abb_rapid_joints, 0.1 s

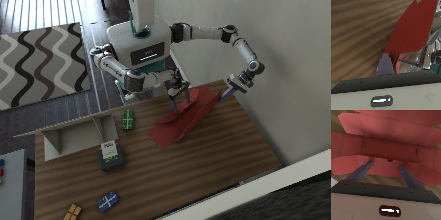R joints 103 -12 -113 103 71 -66 105, 370 128 41, 39 12 -91, 30 -96 0, 110. L joints 100 59 -98 75 128 -85 -19, 507 291 177, -4 -55 -83, -55 -69 48, 0. Torso joints 309. Base. Camera 873 -310 1042, -45 27 -85, 47 88 3
T_ROB_R: MoveAbsJ [103.0,-11.6,-113.0,103.2,71.4,-66.3,104.6], vmax, fine, tool0;
T_ROB_R: g_MoveTo 109.7;
T_ROB_L: MoveAbsJ [99.6,59.2,-97.6,75.2,127.7,-85.1,-18.8], vmax, fine, tool0;
T_ROB_L: g_MoveTo 0.0;
Set_torso [308.8];
Set_base [0.0,0.0,0.0];

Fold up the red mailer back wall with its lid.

T_ROB_R: MoveAbsJ [102.5,-11.8,-113.3,102.4,71.9,-66.2,104.2], vmax, fine, tool0;
T_ROB_R: g_MoveTo 110.0;
T_ROB_L: MoveAbsJ [96.4,61.4,-98.8,80.5,126.3,-78.7,-10.4], vmax, fine, tool0;
